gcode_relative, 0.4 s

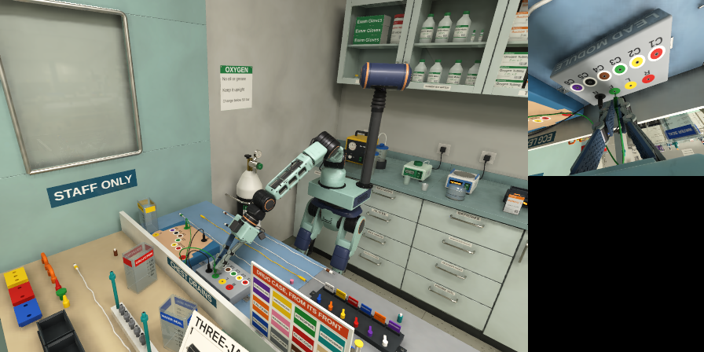R 820 19 941, 63 -18 -76, 22 97 -4, 10. Base. Camera 1354 719 1621, -69 -63 -36, -69 72 3

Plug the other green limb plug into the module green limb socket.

G91 G1 X-0.6 Y0.8 Z-10.3 A-0.5 B-0.2 C0.1 S0.3
